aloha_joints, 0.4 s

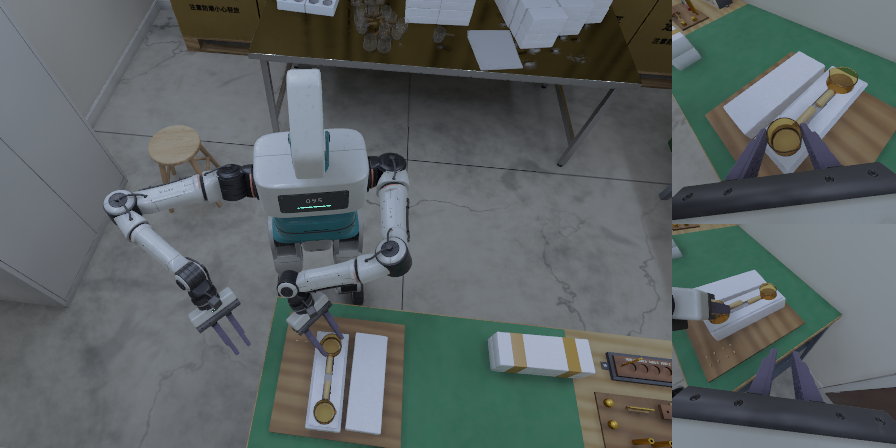R joints 112 77 -112 125 -97 47 16, 492 -241 172, 53 37 -76, 57 -82 0, 27. L joints 97 -5 -109 90 -111 98 135, 490 19 93, 48 41 -78, 65 -76 -1, 60. Torso joints 388. Base. Camera 816 -1 1359, -51 5 -86, 9 100 0
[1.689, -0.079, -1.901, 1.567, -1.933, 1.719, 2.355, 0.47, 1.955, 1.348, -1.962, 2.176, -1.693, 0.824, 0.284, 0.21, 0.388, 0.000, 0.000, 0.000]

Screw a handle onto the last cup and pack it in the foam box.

[1.660, -0.084, -1.922, 1.556, -1.955, 1.699, 2.369, 0.37, 1.955, 1.346, -1.963, 2.174, -1.692, 0.823, 0.284, 0.21, 0.388, 0.000, 0.000, 0.000]
